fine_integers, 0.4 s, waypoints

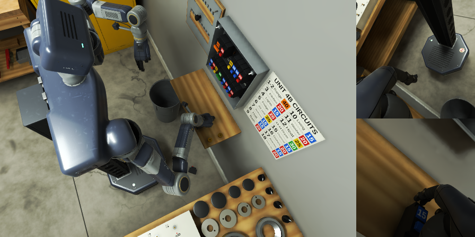R 492 -135 900, 0 0 -100, 100 0 0, 92, tips 15 -7 124, 24 101 126, 6 101 126, -10 40 66, -21 39 60. L 306 256 1144, 21 33 -92, 43 81 39, 96, tips 15 13 123, 24 -101 126, 6 -106 125, -10 -40 66, -22 -39 60. Base. Camera 141 -443 1989, 20 34 -92, 90 -44 3
49200,-13455,90037,22184,22207,5,9242,1507,-659,12414,2402,10064,12563,627,10102,12550,-1004,4027,6591,-2150,3883,5976,30649,25569,114377,7258,28739,5707,9600,1501,1274,12282,2351,-10132,12570,604,-10628,12523,-982,-4034,6586,-2170,-3897,5955,0,0,0

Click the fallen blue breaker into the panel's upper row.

49198,-13495,90052,22048,22339,-3,5756,1518,487,12498,2296,9182,12575,623,9172,12554,-1010,4039,6532,-2126,3875,5971,30665,25591,114425,7364,28699,5760,9600,1507,1355,12254,2382,-10554,12395,600,-10643,12522,-981,-4037,6510,-2105,-3953,5875,11,0,3
